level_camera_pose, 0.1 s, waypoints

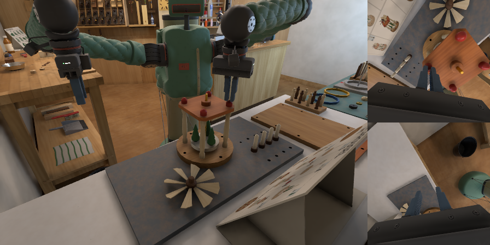R -292 217 527, 0 100 0, -32 0 95, 35. L 141 252 593, 0 100 0, -90 0 45, 7. Camera 1287, -1 50 87, 100 2 0
R427554382500600500468500595035 L535563398500600500410500545007

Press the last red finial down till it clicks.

L535566398500600500411500545009
